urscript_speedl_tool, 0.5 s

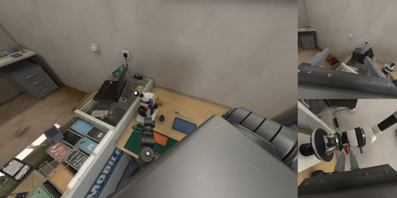R 0 588 406, 6 0 100, 0 -100 0, 15. L -597 198 70, -12 16 98, 99 1 12, 110. Base. Head -33 48. Camera 799, 0 74 67, 100 0 0

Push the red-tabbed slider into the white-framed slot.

speedl(in_tool([-0.021, -0.001, -0.115, 0.00, 0.00, 0.00]), a=5) # right
rq_move(220) # right
speedl(in_tool([0.000, 0.000, 0.000, 0.00, 0.00, 0.00]), a=5) # left
rq_move(0) # left
set_base([0.000, 0.000, 0.000])
set_head([0.00, 0.00])
